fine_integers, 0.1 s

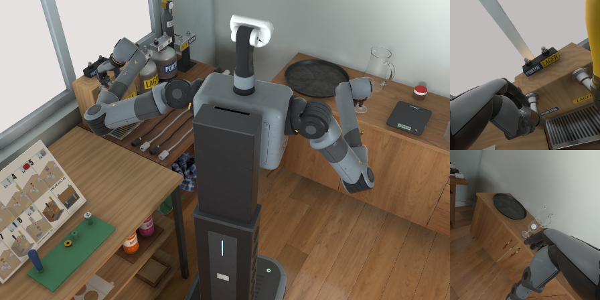R 512 -324 212, 0 0 -100, 100 0 0, 96, tips 17 -13 122, 29 106 123, 6 107 125, -18 107 121. L 304 654 276, 0 0 -100, 0 -100 0, 26, tips 17 -24 124, 25 -66 125, 6 -66 125, -13 -41 65. Base. Camera -1064 -322 1395, 69 24 -68, 32 -95 -1
51163,-32422,21166,-22208,-22218,6,9600,1683,-1270,12193,2906,10596,12349,560,10700,12461,-1797,10679,12108,30436,65444,27646,-31401,-58,12,2563,1664,-2400,12376,2523,-6593,12480,560,-6635,12475,-1317,-4052,6473,0,0,0

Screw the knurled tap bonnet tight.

51155,-32426,21172,-22208,-22219,4,9600,1682,-1267,12195,2905,10593,12350,560,10697,12462,-1797,10676,12109,30424,65449,27644,-31401,216,13,1063,1764,-3823,12080,2423,-5793,12279,560,-5822,12197,-1317,-4052,6173,-6,1,2
